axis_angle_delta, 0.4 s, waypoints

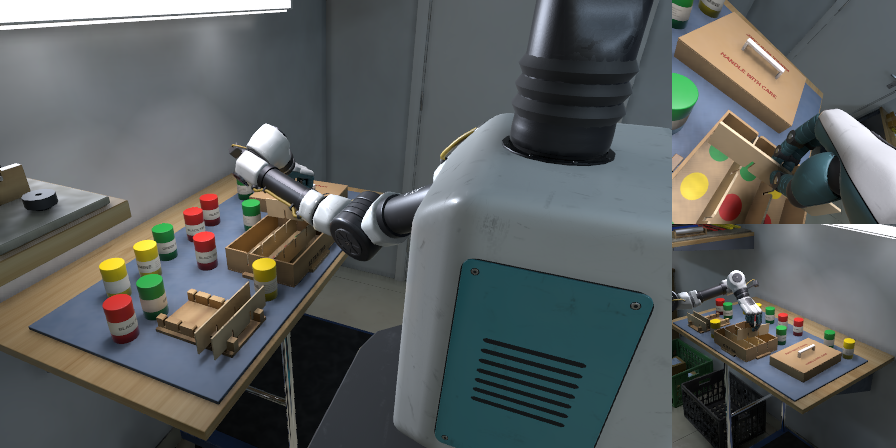R 511 -589 124, -5 -5 -100, 3 -100 5, 0, tips 16 39 124, 24 54 125, 7 52 125, -10 43 56, -22 42 51. Base. Camera 18 315 603, 34 -82 -46, -92 -39 1

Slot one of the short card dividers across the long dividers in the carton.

position: 0.2 0.0 -1.3; rotation: -0.48 0.53 0.70 0.9; thumb: 0.1 1.2 -0.4; index: -0.1 -0.5 -0.2; middle: -0.2 -0.6 -0.3; ring: 0.0 -0.1 0.0; little: 0.1 -0.1 0.1
base: 0.0 0.0 0.0
